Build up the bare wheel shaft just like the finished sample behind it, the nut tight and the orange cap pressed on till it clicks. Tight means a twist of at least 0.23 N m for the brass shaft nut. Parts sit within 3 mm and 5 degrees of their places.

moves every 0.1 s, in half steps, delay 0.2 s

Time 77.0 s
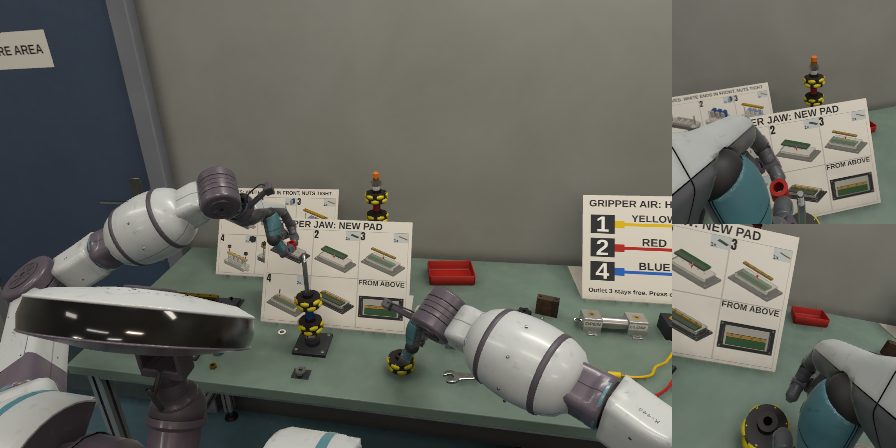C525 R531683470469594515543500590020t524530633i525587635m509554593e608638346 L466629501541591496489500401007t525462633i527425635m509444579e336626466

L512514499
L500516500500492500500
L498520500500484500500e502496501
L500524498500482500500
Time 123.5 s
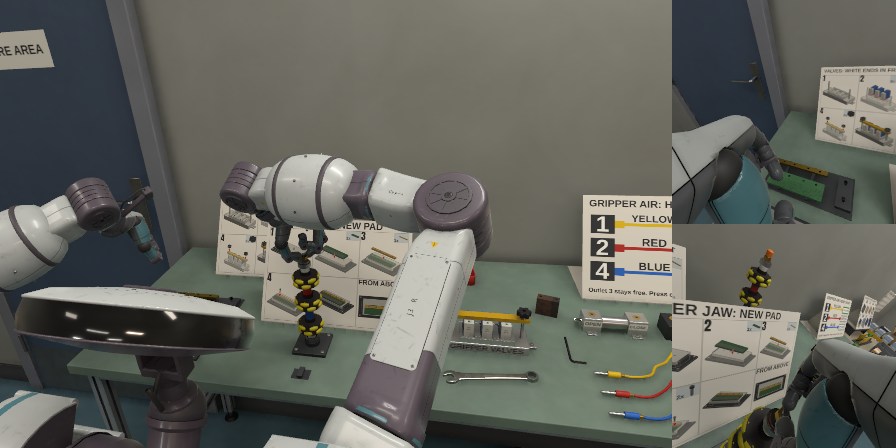C525 R472635498502600502597497523002t526542633i527573636m509556578e536574423 L379630506531594517547500412015t524467633i526417636m509446593e283620417

R491504496500598498500e388450504
R491504496500598498500e391456499
R491504498498598499500e400470501
R492504500498600500500e413484504
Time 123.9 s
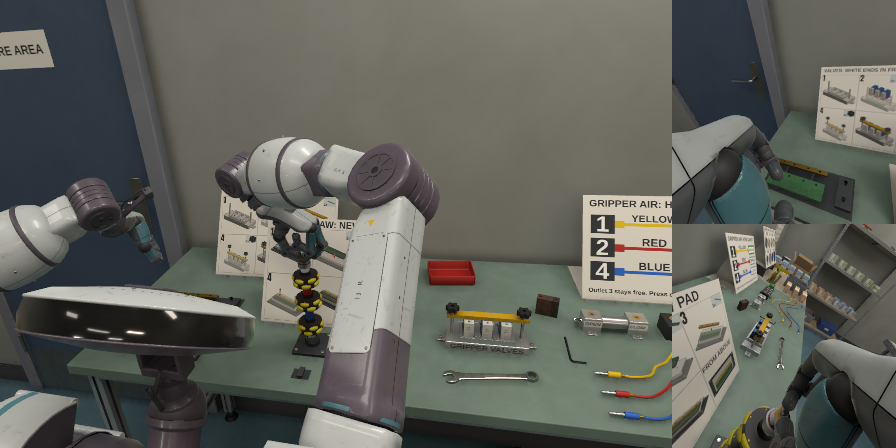C525 R471635498503600499587497451003t526541633i527572635m509556578e513563424 L379631506531594517547500412015t524467633i526417636m509446593e283620417

R492506502500600500500e440498508
R494504501500576500500t499505498i501495497e472508511
R498506500498536500500t500501500i500501500
R498506499498510500500t500499500
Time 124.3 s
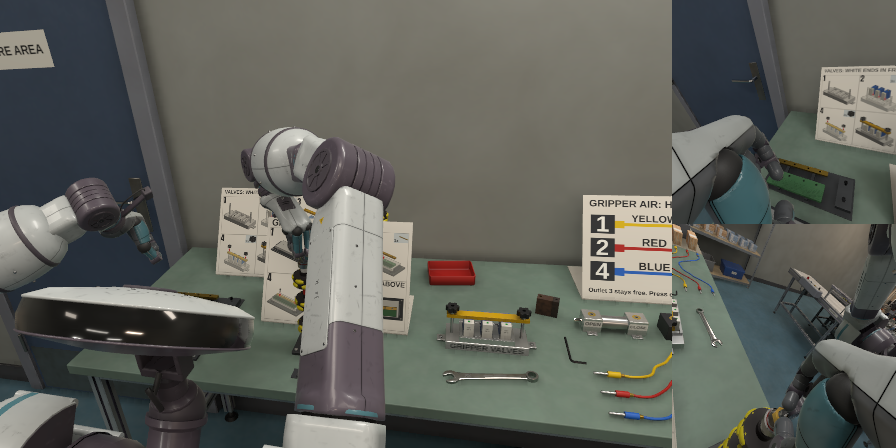C525 R470635498503600497536497407003t526541633i527572635m509556578e500562426 L379630506531594517547500412015t524467633i526417636m509446593e283620417

Ri500502501
R500504498500502500500t500499500
Rt500499500i499502500
Rt500495500i499505500m500500501
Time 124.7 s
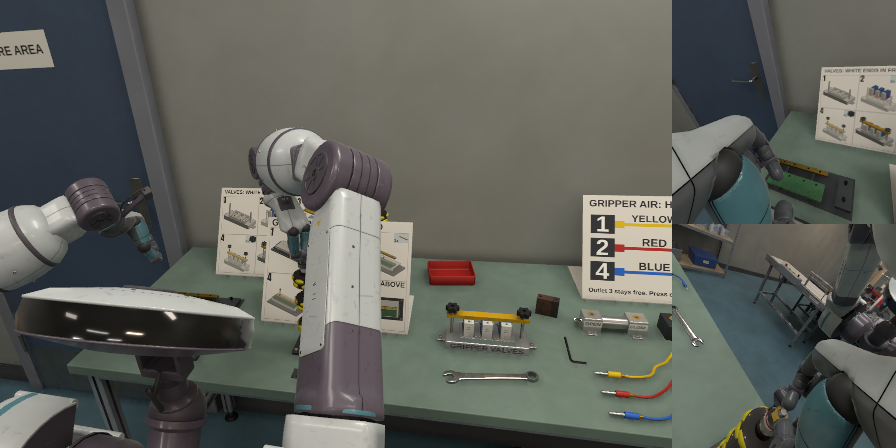C525 R469636498503600497531496405005t526539633i527573636m509556578e500562426 L379630506531594517547500412015t524467633i526417636m509446593e283620417

Rt499495500i499506500m500499506
Rm500499507
R502500501499476502500t499500500m500500507
R510500506499432502500t499503500m500500507
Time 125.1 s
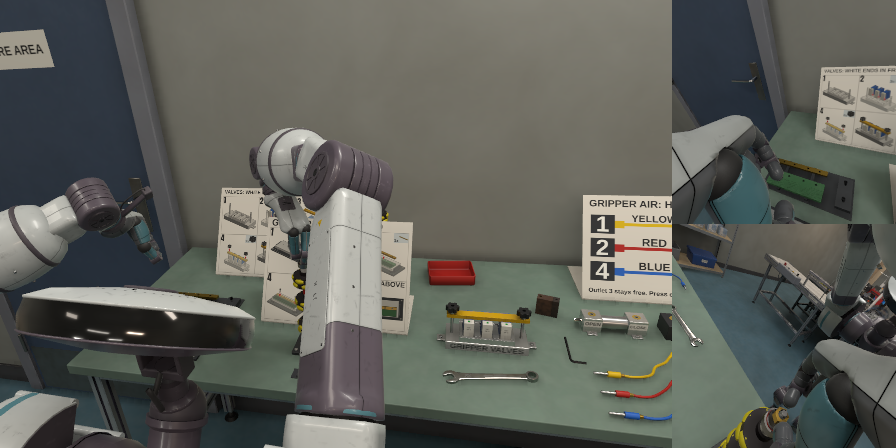C525 R470636498503600497531496405013t525534633i526579636m509555583e500562426 L379630506531594517547500412015t524467633i526417636m509446593e283620417

R510500506500400502500m500500507e548500493
R506496501502390501500m500499505e571498487
R506498499502390500500e582500483
R503498497502390500500
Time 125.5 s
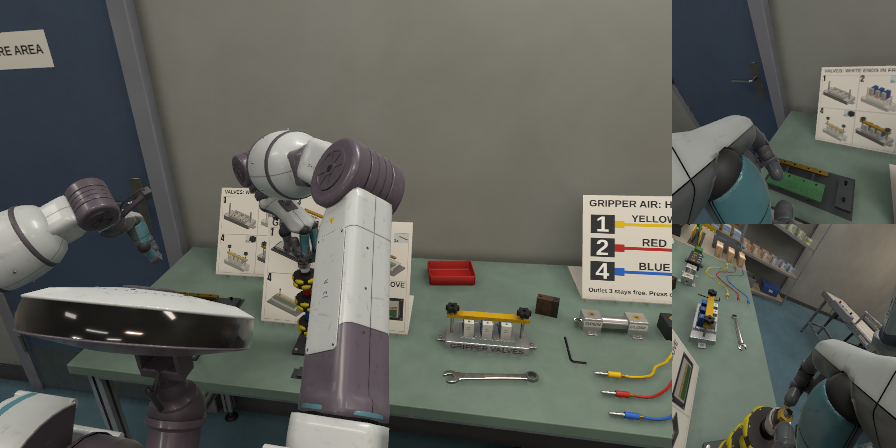C525 R471636499502600497582497443010t524537633i526580636m509555592e509562424 L379631506531594517547500412015t524467633i526417636m509446593e283620417

R502500500502390501500e596502469
R502496501502390501500e612520470
R504498501502390501500
R504500501500390502500e634564477
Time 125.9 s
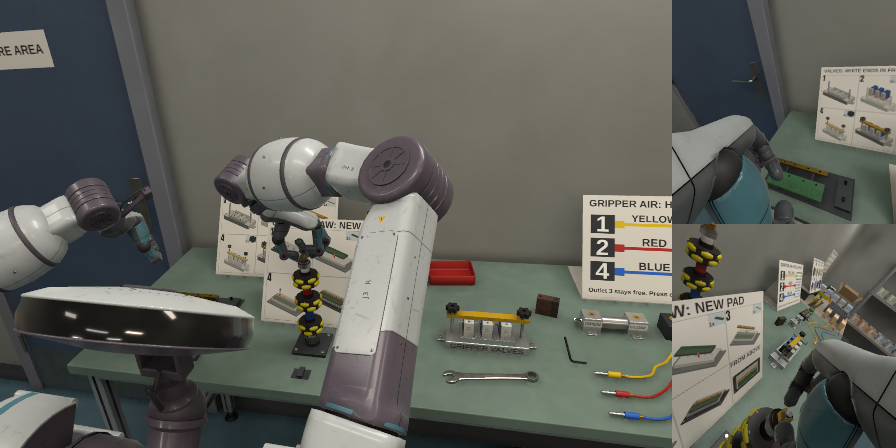C525 R472635499502600499597498522010t524537633i526580636m509554592e529563419 L379630506531593517547500412015t524467633i526417636m509446593e283620417

R504498501500390502500e644596483
R507500504501390504500
R505500505501392504500
R503498503500398502500
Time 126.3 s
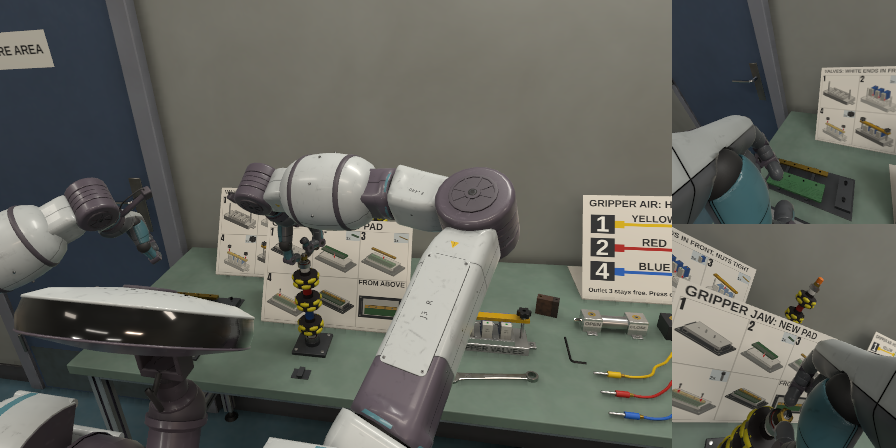C525 R472635499501600500549499587010t524537633i526580636m509554592e556578413 L379630506531594517547500412015t524467633i526417636m509446593e283620417

R500500502499404502500e573562468
R501500504499412502500
R501500506499416504500
R501500504499436504500t500502500i501496500
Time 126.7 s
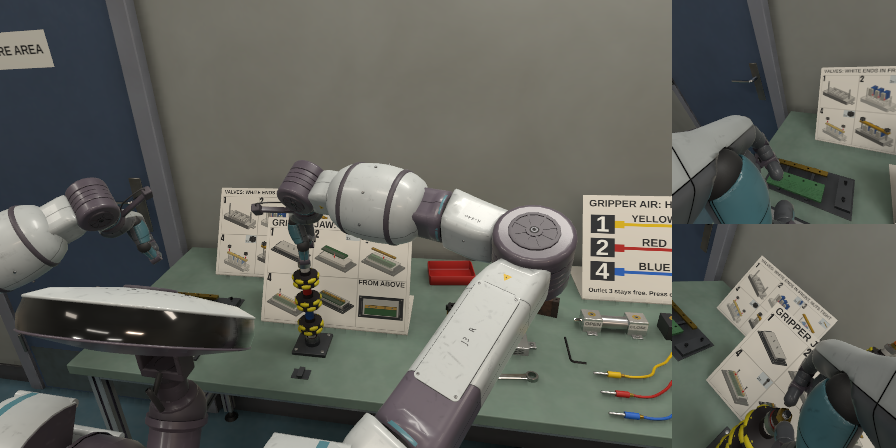C525 R472635500502600500479501598010t524537633i526580636m509554592e571591407 L379630506531594517547500412015t524467633i526417636m509446593e283620417

Rt500504500i501495500
R500500500i501495500
Rt500503500i501495500
Rt500503500i500496500
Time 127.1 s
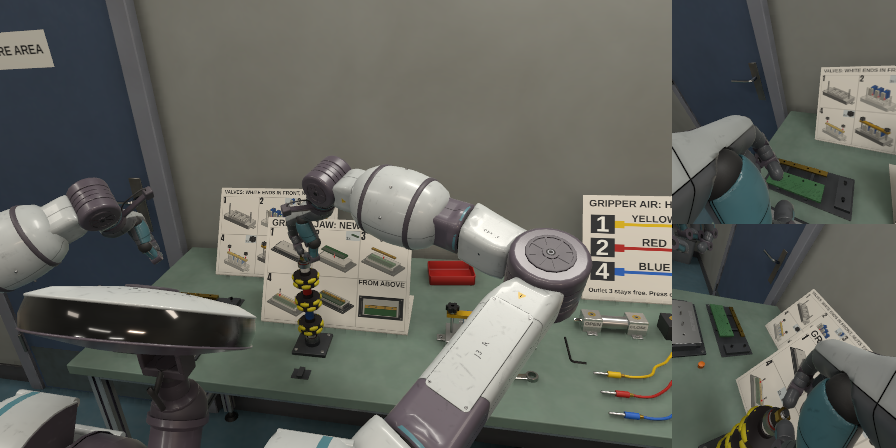C525 R473635500500600500453500588004t524540633i527575636m509554592e574598407 L379630506531594517547500412015t524467633i526417636m509446593e283620417

Rt500503500i499500500
R502502500500520500500t500501499i500497499
R501502498500552500500t500502498i501496498m500500498
R500502498500574500500t500502498i501495498m500500497e476488520
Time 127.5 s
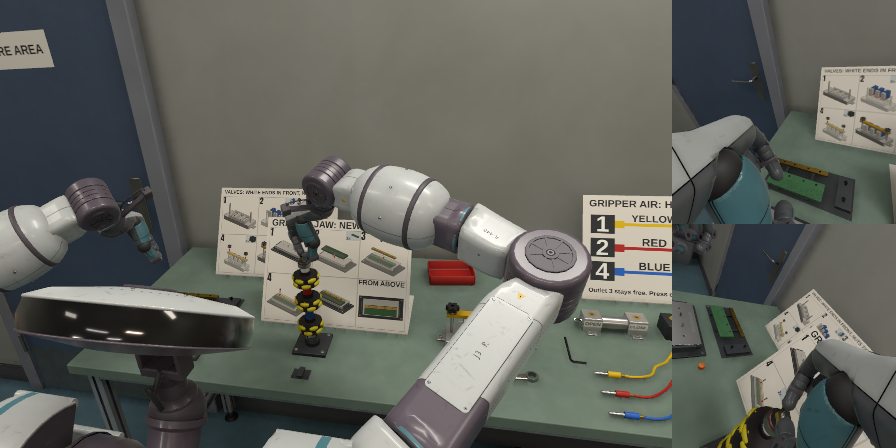C525 R473635500500600500458500591002t525542634i527574636m509554592e574597407 L379630506531594517547500412015t524467633i526417636m509446593e283620417

R499500496500588500500i501495498m500500497e463516546
R499502496500600500500t501503499i501495498m500500497
R497502497501606498500i501494498
R495500495501608496500t501505499i501495498m500500498
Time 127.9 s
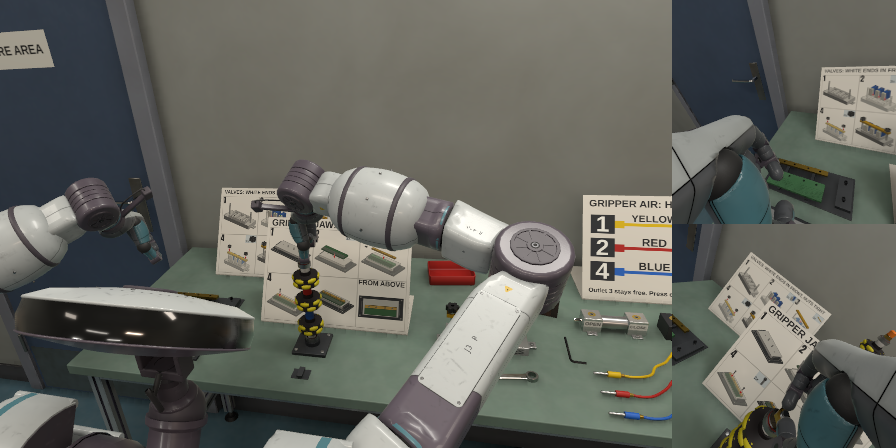C525 R473635500498600499521501598002t524541633i527572635m509554589e566595414 L379631506531594517547500412015t524467633i526417636m509446593e283620417

R493502497499610496500t500506498i501494497m500500498e396444549
R494504499497610497500t500507498i501493497m500500498e387424535
R494502499497610497500e380414522
R494502499499610496500t501508497i501492496m500500498e378420514
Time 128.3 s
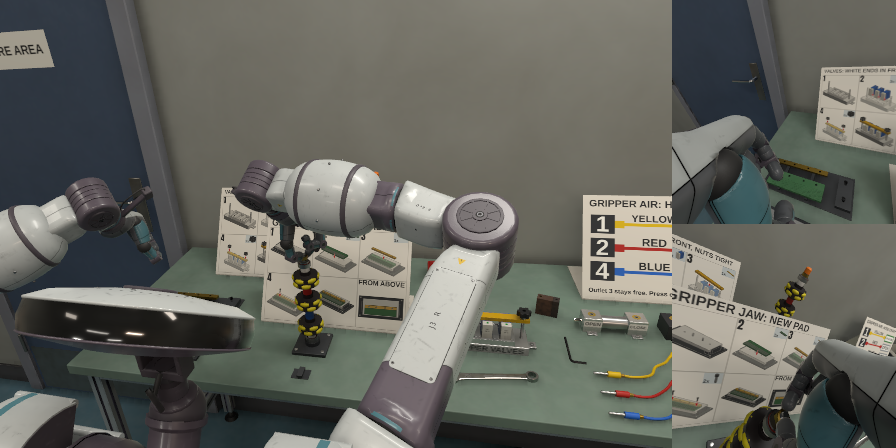C525 R473635499498600500586502551002t524541633i527572636m509554586e546582422 L379630506531594517547500412015t524467633i526417636m509446593e283620417

R494502501499610496500e382436513
R495502503498610499500t502509496i502490495m500500498e385446509
R495502505498608499500e389452501
R495502505498608499500e400468503
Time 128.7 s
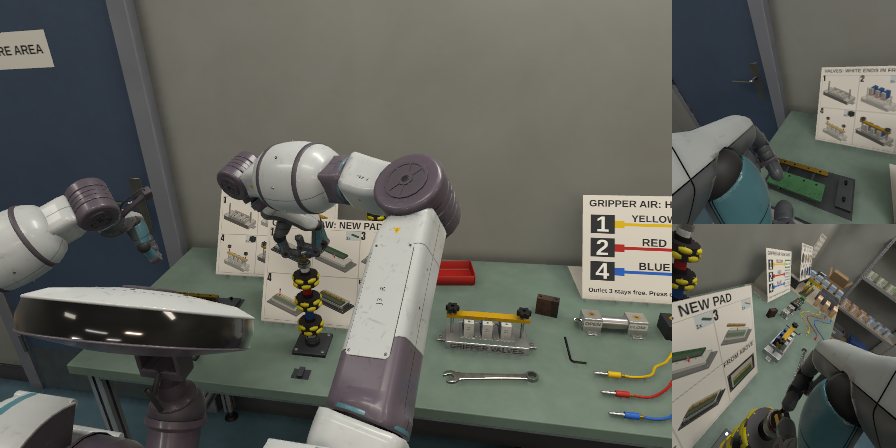C525 R472635498499600500596501471002t523541633i527572636m509554584e522568425 L379630506531594517548500412015t524467633i526417636m509446593e283620417

R497502507500610500500t502510495i502489494m500501498e424486510
R497502507500608500500t502509496i502490495e460504512
R499502506498572500500t501504499i501496498m500500499
R501502506499528502500t500499500i500501500m500499501
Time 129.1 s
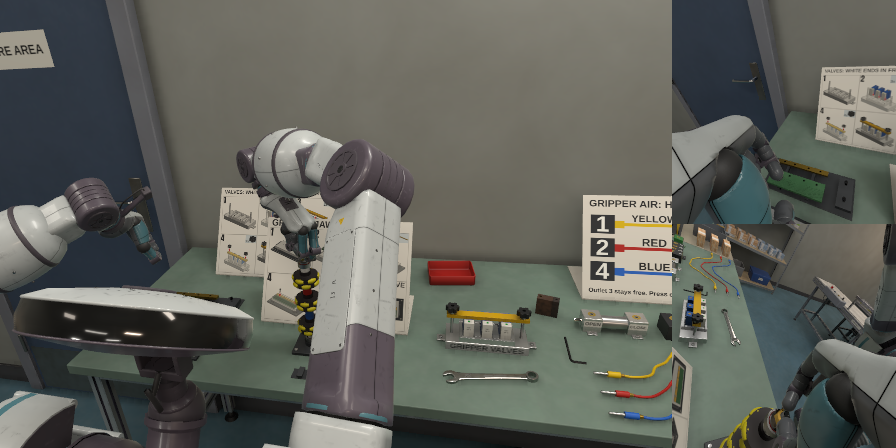C525 R471635499501600501544501410002t524541633i527572636m509555582e507563426 L379630506531594517547500412015t524467633i526417636m509446593e283620417

R503502503500508502500
Rt500498500
Rt500498500i500501500m500500501
Rt500497500i500503500
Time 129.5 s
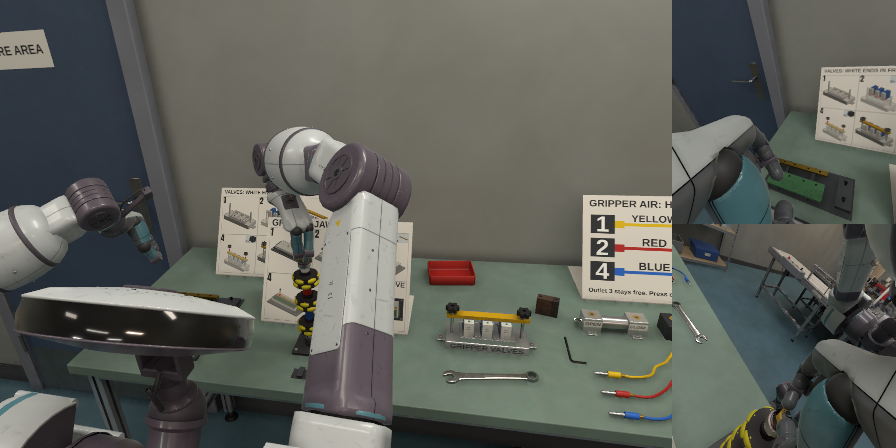C525 R471635499500600500531500405003t523541633i527574636m509554583e507565427 L379630506531594517547500412015t524467633i526417636m509446593e283620417

Rt500494500i499508499m500500502
Rt500496500m500500505
Rt500499500i499503499m500500507
R500500500500486500500t501501500m499500506
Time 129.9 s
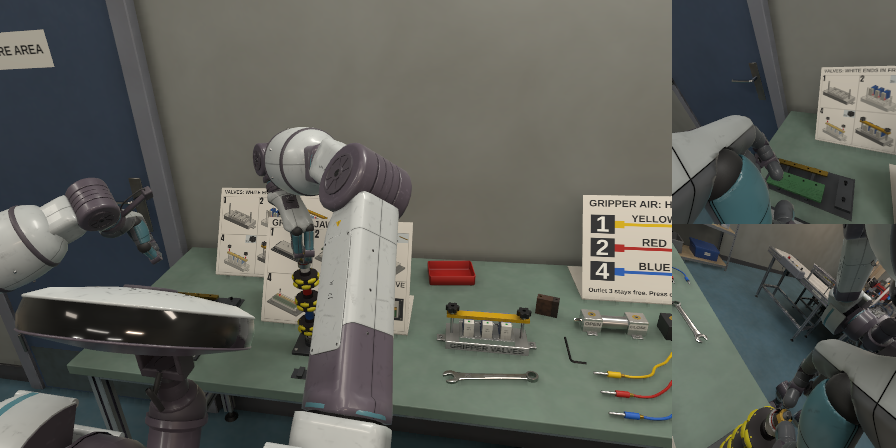C525 R471635499500600500531500405011t523536633i526580635m509554586e507565427 L379630506531594517547500412015t524467633i526417636m509446593e283620417

R500500500500448500500i500499500m499500504e492488494
R500500498500414500500e509486488
R499500496500398498500e543500490
R503498497501396498500
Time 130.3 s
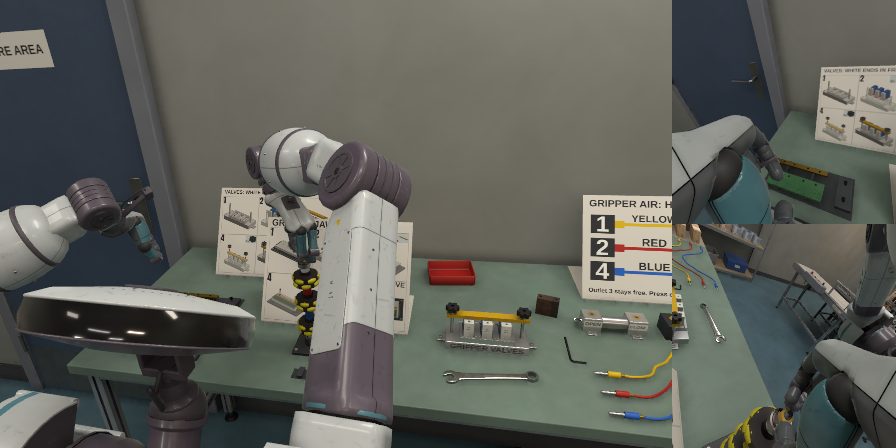C525 R471635499499600500562500422010t524536633i526580635m508554592e508563425 L379631506531594517547500412015t524467633i526417636m509446593e283620417

R506498499502396500500
R504498499502396500500
R504500499502396500500e590508473
R504500499502396500500
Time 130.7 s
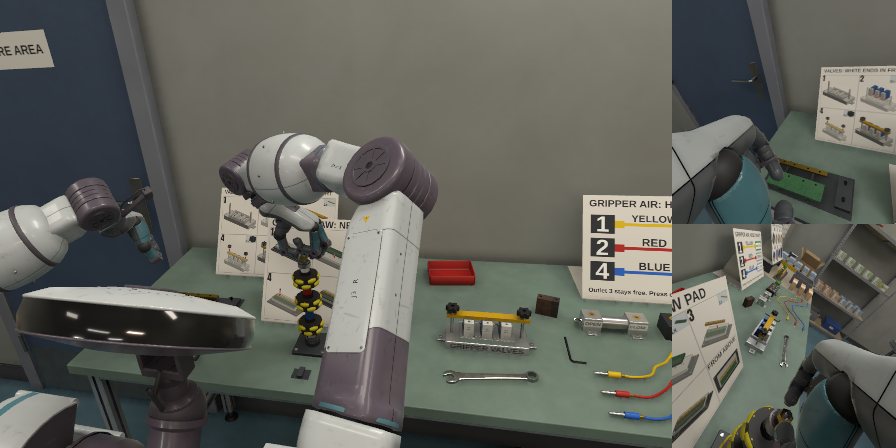C525 R472635499499600499599500489010t524537633i526580635m508554592e521561420 L379630506531594517547500412015t524467633i526417636m509446593e283620417

R504502501500396500500e610532470
R504500501500396500500e628574484
R505500503500396502500e631588481
R507502504501396504500
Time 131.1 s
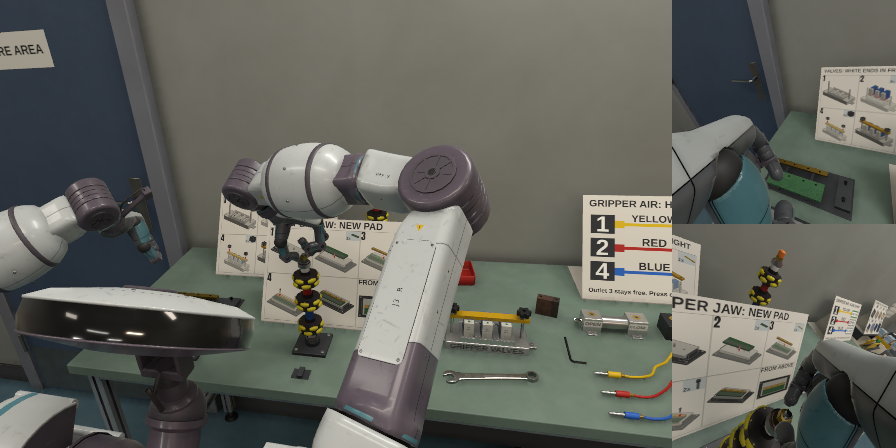C525 R472635499501600498578500563010t524537633i526580635m508554592e544570416 L379630506531593517547500412015t524467633i526417636m509446593e283620417

R505500503501396504500
R502500501501398504500
R500500502501404504500e573566470
R501502504501412504500i500499500
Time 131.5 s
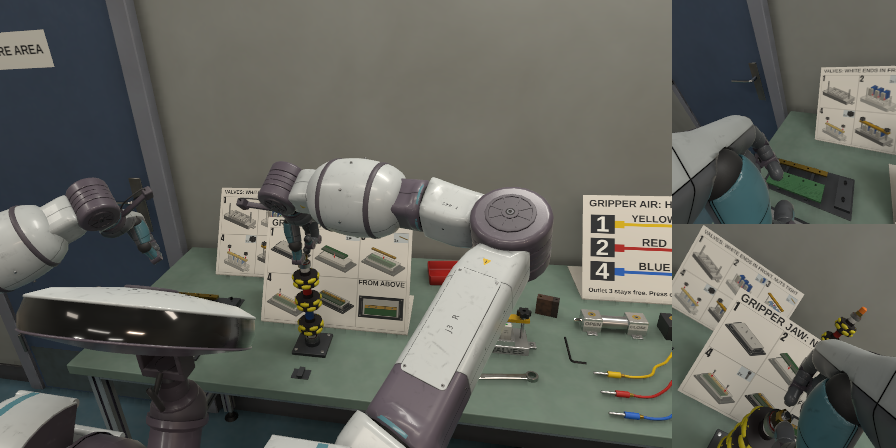C525 R472635499502600499511501599010t524537633i526580635m508554592e565585409 L379630506531594517547500412015t524467633i526417636m509446593e283620417

R501502504501444504500t500503500i501496500
R503502503501478504500t500507500i501495500
Rt500503500i501495500
R498500499499502502500t500502500i500495500
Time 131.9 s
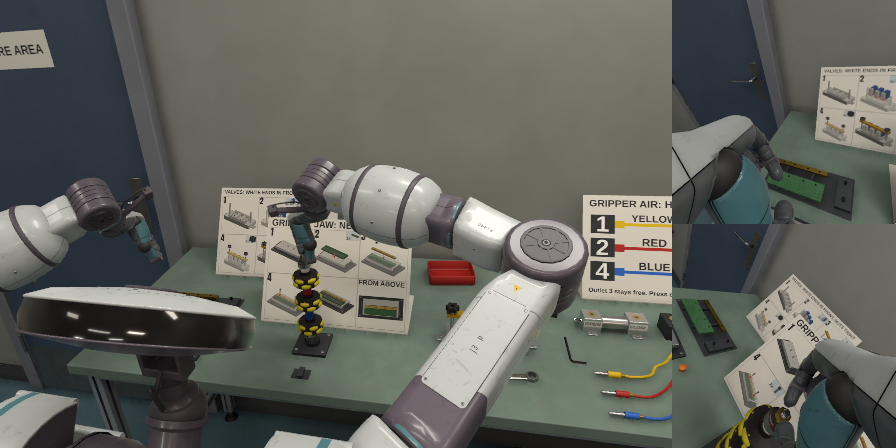C525 R473635500501600500468500595006t524539633i527577635m508554592e573594407 L380630506531594517547500412015t524467633i526417636m509446593e283620417

Rt500498500i500499500
R500502502500504500500t500502498i500497498m500500499
R502502500500530500500t500502499m500500497e493512514
R501500498500564500500t500503499i500497499e477514532
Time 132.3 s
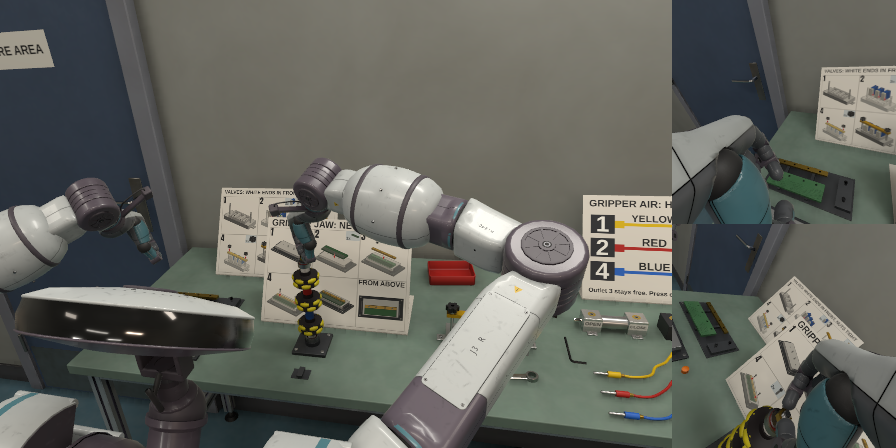C525 R472635500500600500470500595003t524540633i527574635m508554592e573594407 L379630506531594517547500412015t524467633i526417636m509446593e283620417

R499500496500586500500m500500497
R497500497500598500500t501503499i501496499
R495500497501604498500t501504499i501496499m500500498
R495500497501604496500t501505498i501495498m500500498e404440545
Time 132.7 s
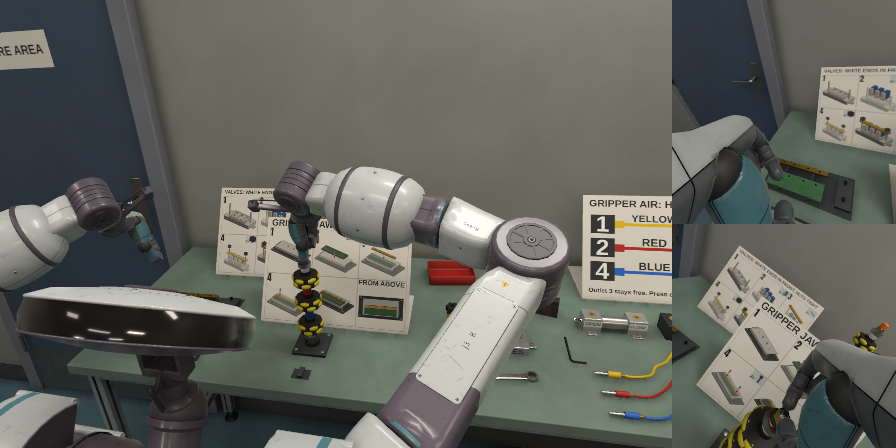C525 R473635499498600499528501596002t524541633i527573635m508554588e565591413 L379630506531594517547500412015t524467633i526417636m509446593e283620417

R493502497499604496500t501506498i501494498m500500498e397442543
R494502499499604496500t501507498m500500498e392446540
R494502499499604496500t502508497i501493497e388438529
R494502501497604497500m500501498e383432517
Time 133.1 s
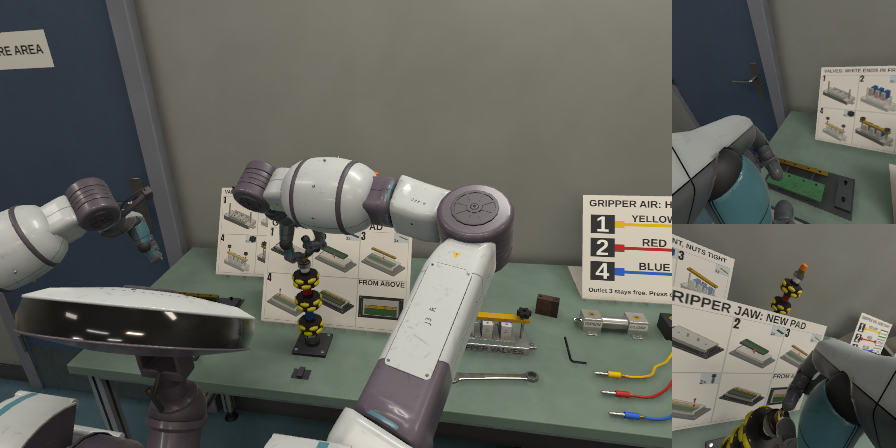C525 R472635498498600500588501548002t523541633i527573635m508554586e545580422 L379630506531594517547500412015t524467633i526417636m509446593e283620417

R495502503498604499500t502509497i501492496e389446516
R495502503500604498500e390454514
R495502505500604498500t502510496i502490495m501500498e394456504
R495502505498604499500e402468504
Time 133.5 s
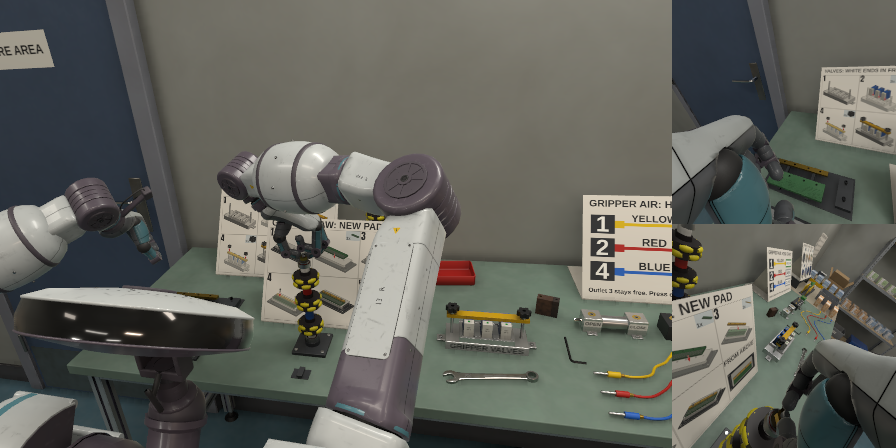C525 R471635498499600500596501472002t523542633i527573636m508555584e523568425 L379630506531594517548500412015t524467633i526417636m509446593e283620417

R497502507498604499500e421484506
R497502507500604500500t502511495i502489494m500500499e451500511
R499502506500580500500t501506498i501494497
R501502506498540500500t500499500i500499500m500500501
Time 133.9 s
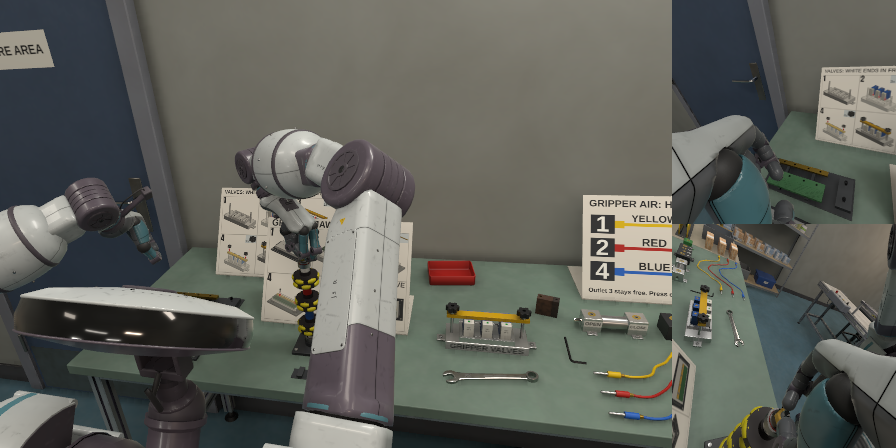C525 R471635499500600500548500412002t524542633i527573636m509555582e507563426 L379630506531594517548500412015t524467633i526417636m509446593e283620417

Ri500501500m500500501
hold
Rt500498500i500501500
Rt500498500i500501500
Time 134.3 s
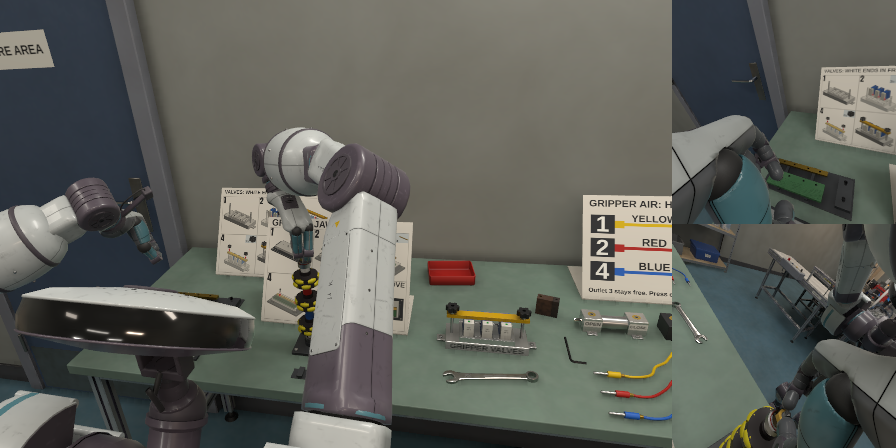C525 R471635499500600500532499405003t524541633i527574636m509555583e507565427 L379630506531594517547500412015t524467633i526417636m509446593e283620417

R500500500t500495500i499505499
Ri499507499m500499505
Ri499505499m500500507
R500500500500496500500i500501500m499500507
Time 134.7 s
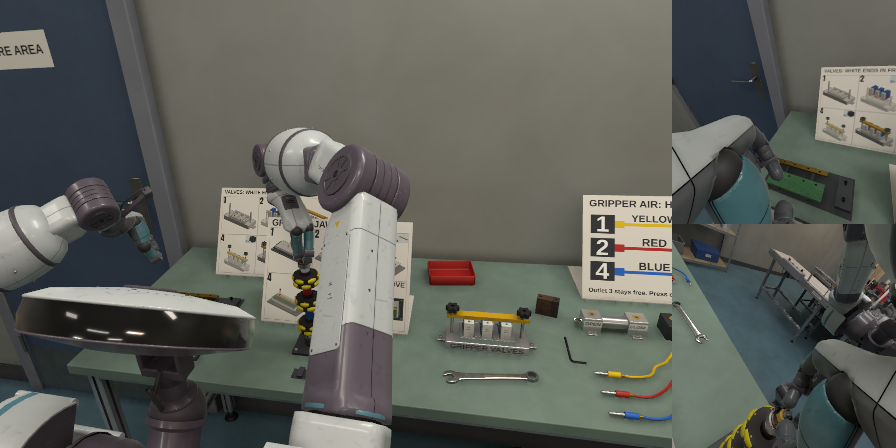C525 R471635499500600499532499405009t523537633i526579635m509555584e507565427 L379630506531594517547500412015t524467633i526417636m509446593e283620417

R501500498500462500500t501500500m499500505e494486491
R501500496500422500500e509484486
R501498496502400500500e538494487
R503498497502396500500m500500501
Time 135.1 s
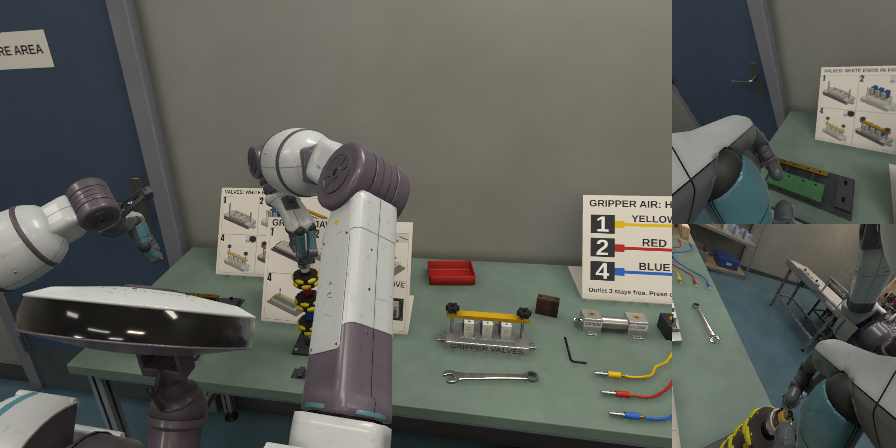C525 R471635499500600499558500418011t524536633i526580635m508554592e507563426 L379630506531594517547500412015t524467633i526417636m509446593e283620417

R506498499501396498500
R504498499501396498500e567490472
R502500500502396500500e589506475
R504500499502396500500
